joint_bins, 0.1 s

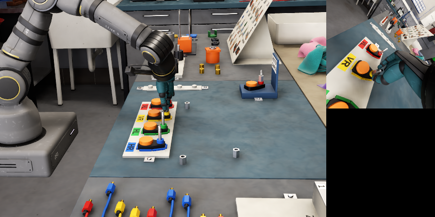R joints -16 24 -30 98 53 71 -115, 478 46 47, 1 0 -100, 18 98 0, 13, tips 13 21 104, 13 58 106, 5 37 62. Torso joints 470. Base. Camera 574 -1055 469, -9 93 -37, 100 8 -4

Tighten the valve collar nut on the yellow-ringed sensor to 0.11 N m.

132 141 135 105 115 150 107 43 128 128 128 128 128 128 128 128 128 128 128 128 128
